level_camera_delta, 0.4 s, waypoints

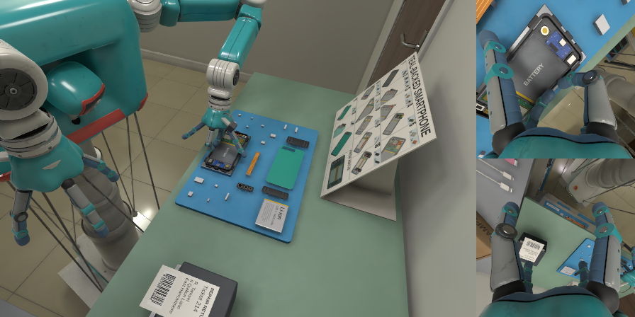R -231 368 256, 0 100 0, 59 0 81, 126, tips 0 -73 123, 72 0 123, 0 72 123, -72 0 123. L -36 561 601, -9 96 -28, -33 -29 -90, 11, tips 0 14 112, 92 0 112, 0 -11 109, -95 0 110. Camera 592, 4 70 71, 100 -6 0

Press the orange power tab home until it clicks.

R501500500 L500489496499500500506t500500500i504500496m500494505r499500498
